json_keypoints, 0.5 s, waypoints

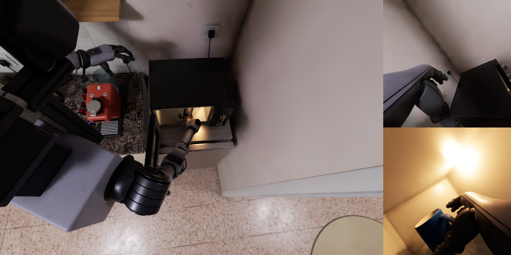R 615 -62 61, 47 86 -21, 88 -42 24, 96, tips 15 -12 123, 26 105 124, 5 106 126, -16 106 122, -40 102 103. L 437 138 432, 37 -25 -90, -77 47 -44, 96, tips 15 12 123, 26 -105 124, 5 -106 125, -16 -106 122, -40 -102 103. Base. Camera 56 -313 1070, 36 10 -93, 39 -92 6
{"right": {"points": [558.9, -165.0, 85.7, 564.5, -37.6, 47.1, 666.0, -86.6, 74.4], "thumb": [14.8, -12.4, 122.8], "index": [25.9, 105.4, 124.4], "middle": [5.0, 105.8, 125.7], "ring": [-16.1, 106.3, 122.0], "little": [-39.8, 102.2, 103.1]}, "left": {"points": [393.0, 167.0, 540.0, 392.3, 164.6, 406.8, 481.4, 110.5, 457.7], "thumb": [15.0, 12.0, 123.1], "index": [25.9, -105.4, 124.4], "middle": [5.0, -106.2, 125.3], "ring": [-16.1, -106.4, 121.7], "little": [-39.7, -102.1, 103.2]}, "base": [0.0, 0.0, 0.000]}

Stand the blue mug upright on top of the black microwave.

{"right": {"points": [575.4, -134.9, 85.7, 582.7, -7.5, 47.1, 683.5, -57.8, 74.4], "thumb": [15.0, -11.8, 122.7], "index": [26.1, 105.2, 124.6], "middle": [5.0, 105.9, 125.6], "ring": [-16.5, 106.3, 122.0], "little": [-39.4, 101.4, 103.7]}, "left": {"points": [393.2, 167.3, 539.9, 392.5, 164.8, 406.7, 481.5, 110.7, 457.7]}}
